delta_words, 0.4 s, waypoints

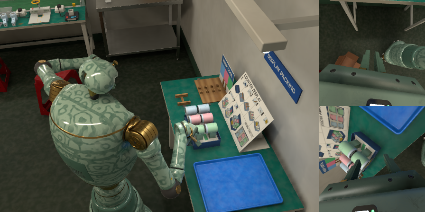R 159 1322 1055, 35 85 40, -51 53 -68, 67. L -323 1276 1451, 43 90 -3, -7 1 -100, 14. Base. Camera 1489, -2 71 70, 100 2 0

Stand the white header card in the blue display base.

R right 6 up 7 near 14 tipnear 1 tipleft 11 L right 0 B500500500
